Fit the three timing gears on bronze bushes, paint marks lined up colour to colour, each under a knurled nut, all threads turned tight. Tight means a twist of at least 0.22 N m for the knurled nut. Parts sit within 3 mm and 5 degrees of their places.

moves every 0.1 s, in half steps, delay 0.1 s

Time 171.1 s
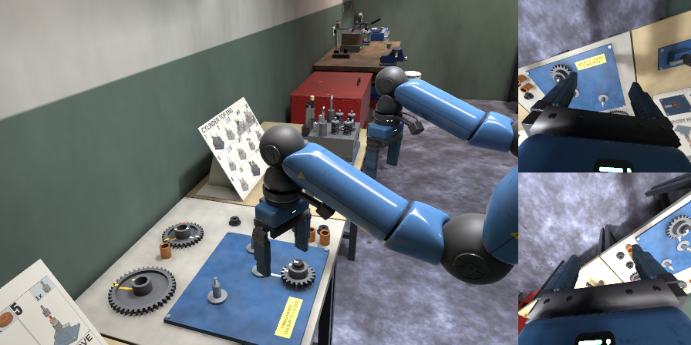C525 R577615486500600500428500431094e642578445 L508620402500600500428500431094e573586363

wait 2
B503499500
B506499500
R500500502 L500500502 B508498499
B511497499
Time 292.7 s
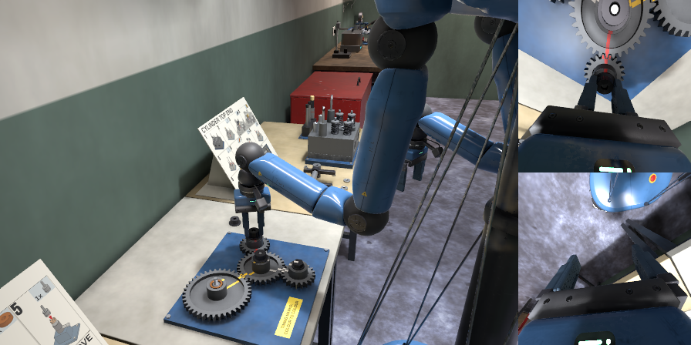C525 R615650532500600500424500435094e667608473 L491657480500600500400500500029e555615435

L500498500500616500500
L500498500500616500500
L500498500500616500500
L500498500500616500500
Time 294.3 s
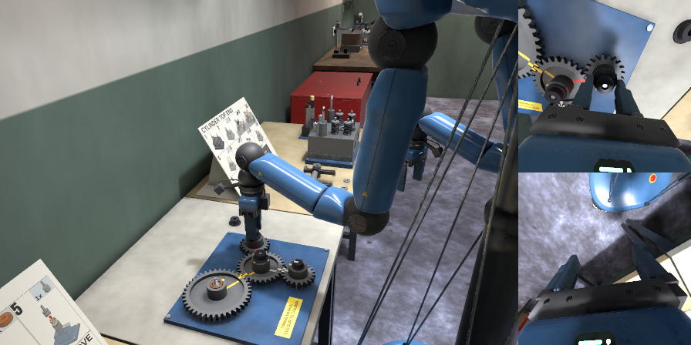C525 R615650532500600500424500435094e667608473 L491657480500600500504500600040e555615434

L500500500500384500500
L500500500500384500500
L500500500500384500500
L500500500500384500500
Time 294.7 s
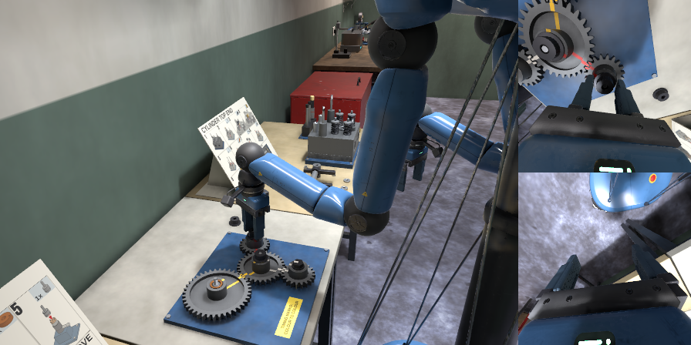C525 R615650532500600500424500435094e667608473 L491657480500600500425500566040e555615434

L500500500500382500500
L500500500500382498500
L500498500500384498500
L500498500500384500500
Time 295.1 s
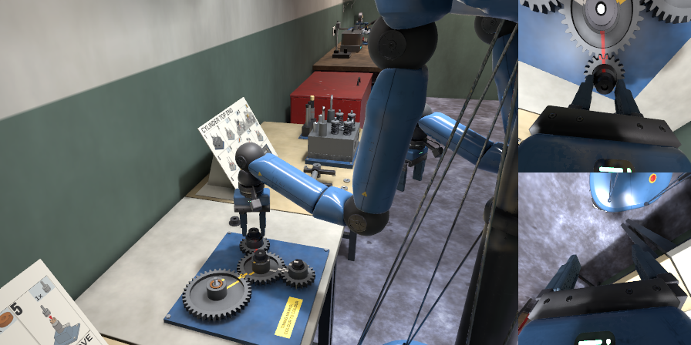C525 R615650532500600500424500435094e667608473 L491658480500600500400500493040e555615435

L500500500500384500500
L502500500500384500500
L500500500500382500500
L500500500500384500500
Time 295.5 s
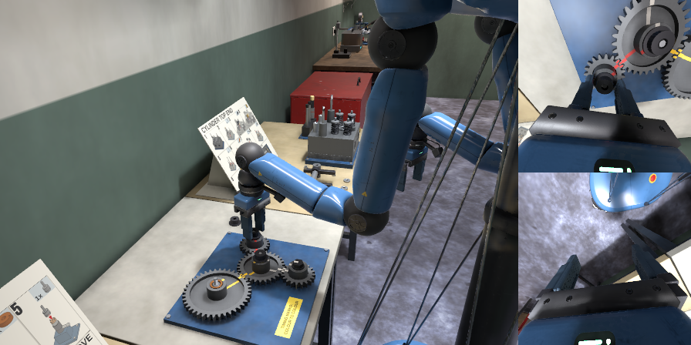C525 R615650532500600500424500435094e667608473 L491657480500600500444500417040e555615435

L500500500500384500500
L500498500500384500500
L500498500500384500500
L500500500500382500500
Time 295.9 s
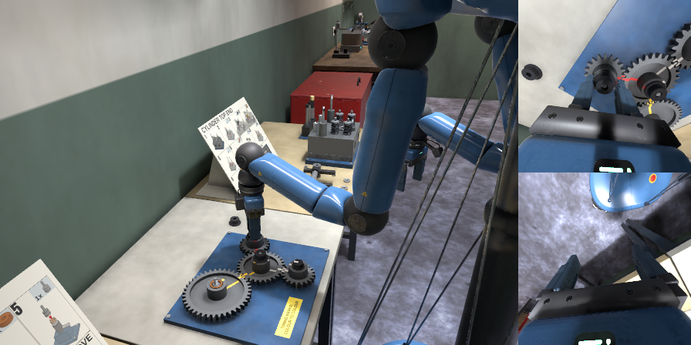C525 R615650532500600500424500435094e667608473 L491657480500600500540500408040e554615435

L500500500500382500500
L500500500500384500500
L500500498500384500500
L500500498500384500500
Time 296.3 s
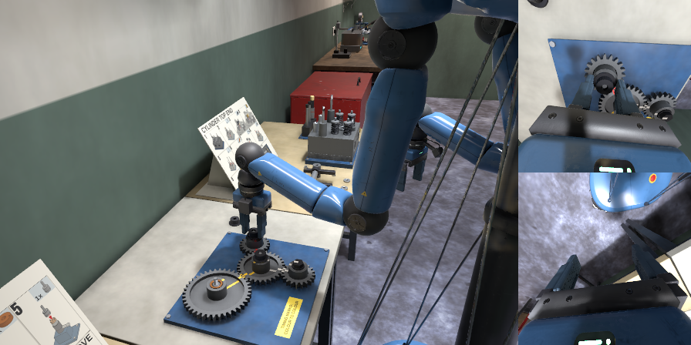C525 R615650532500600500424500435094e667608473 L491658480500600500597500475040e554615435

L500498500500384500500
L500498500500384500500
L500500500500392500479
L502500500500432500500
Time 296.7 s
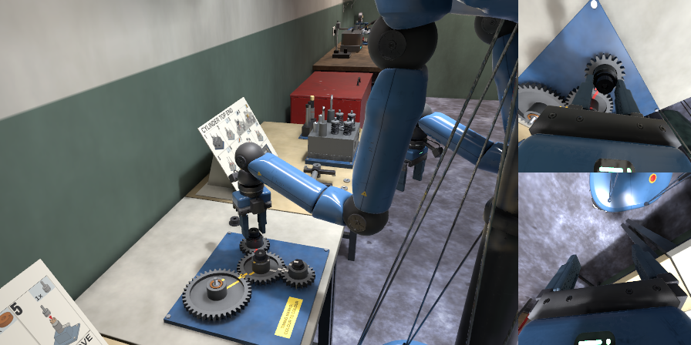C525 R615650532500600500424500435094e667608473 L491657480500600500587500550040e554615435

hold
L500500500
L500500500500500502500
hold
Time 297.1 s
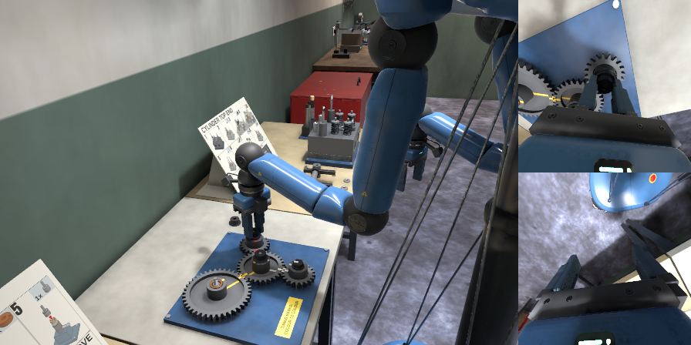C525 R615650532500600500424500435094e667608473 L491657480500600500575500566029e554615435

L500500500500500500500
hold
hold
L500500500500550500500
L500500500500600500500
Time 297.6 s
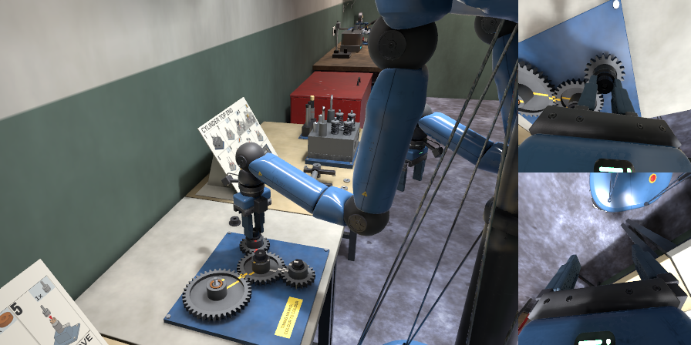C525 R615650532500600500424500435094e667608473 L491657480500600500579500562029e555615435

L500500500500616500500
L500500500500616500500
L500500500500616500500
L500500500500618500500
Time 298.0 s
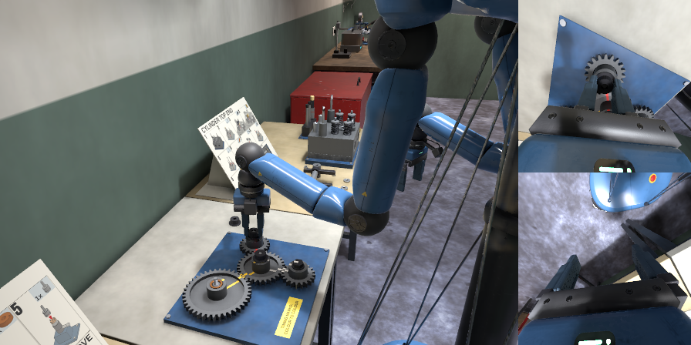C525 R615650532500600500424500435094e667608473 L491658480500600500595500468029e555615435

L502500500500618500500
L502500500500616500500
L502500500500616500500
L502500500500616500500
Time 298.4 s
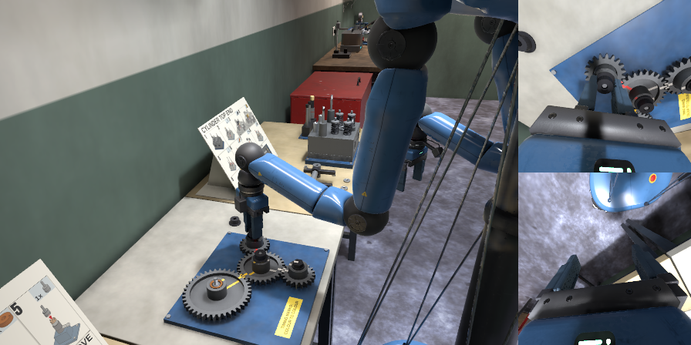C525 R615650532500600500424500435094e667608473 L490658480500600500544500410029e555615435

L502500500500616500500
L502500500500618500500
L502500498500618500500
L502500498500616500500
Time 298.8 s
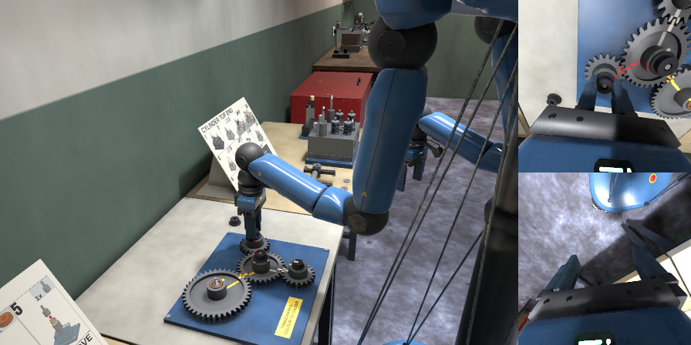C525 R615650532500600500424500435094e667608473 L490658480500600500456500410029e555615435

L502500498500616500500
L502500498500618500500
L502500498500618500500
L500500498500616500500
